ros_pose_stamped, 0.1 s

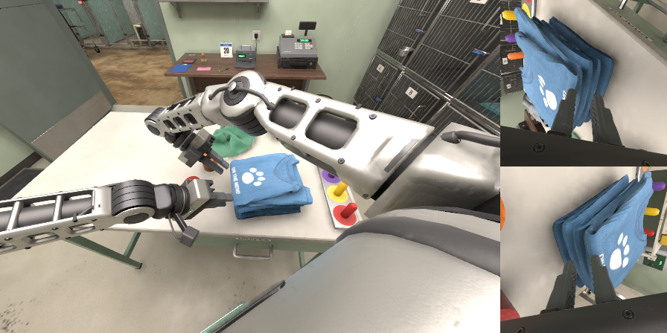R 452 -125 929, -51 -54 -67, -23 -66 72, 20. L 341 -86 929, 5 -74 -67, 23 66 -72, 20. Base. Head -29 49. Camera 109 -37 1325, 58 -32 -75, -48 -88 0
right_pose: {position: {x: 0.4520, y: -0.1247, z: 0.9291}, orientation: {x: 0.887, y: -0.213, z: -0.204, w: 0.354}}
right_gripper: {position: 0.0200}
left_pose: {position: {x: 0.3411, y: -0.0859, z: 0.9288}, orientation: {x: 0.099, y: 0.908, z: -0.402, w: 0.069}}
left_gripper: {position: 0.0199}
base: {forward: 0.0000, left: 0.0000, turn_left: 0.000}
head: {pan: -0.498, tilt: 0.850}

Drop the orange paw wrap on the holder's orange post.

right_pose: {position: {x: 0.4531, y: -0.1207, z: 0.9291}, orientation: {x: 0.887, y: -0.213, z: -0.204, w: 0.355}}
left_pose: {position: {x: 0.3422, y: -0.0819, z: 0.9288}, orientation: {x: 0.098, y: 0.908, z: -0.402, w: 0.068}}
base: {forward: -0.0002, left: 0.0000, turn_left: 0.000}
head: {pan: -0.496, tilt: 0.850}
